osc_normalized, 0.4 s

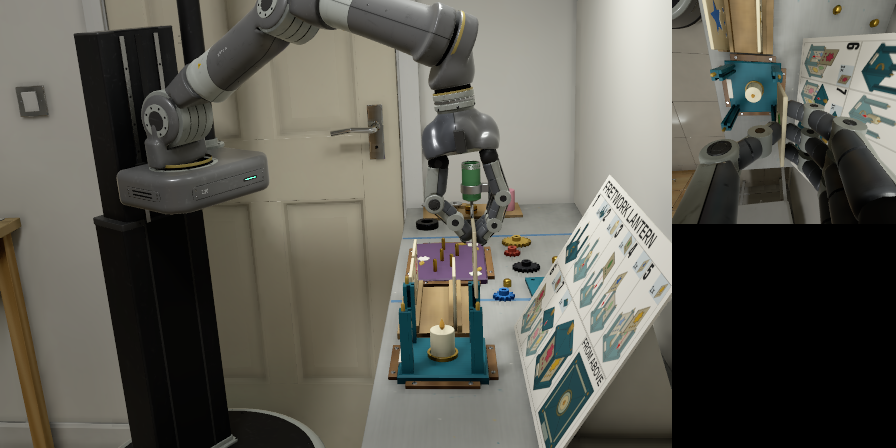R 816 -36 224, 14 1 -99, 82 56 12, 0, tips 0 -13 175, 30 9 178, 0 9 178, -30 9 178. Base. Camera 1419 -973 568, -66 70 -28, 74 67 -7

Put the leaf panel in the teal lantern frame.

[0.000, 0.004, -0.065, -0.002, 0.004, 0.000, 1.00, 0.000, 0.000, 0.000, 0.000, 0.000, 0.000, 0.000, 0.000, 0.000, 0.000, 0.000, 0.000, 0.000, 0.000, 0.000]
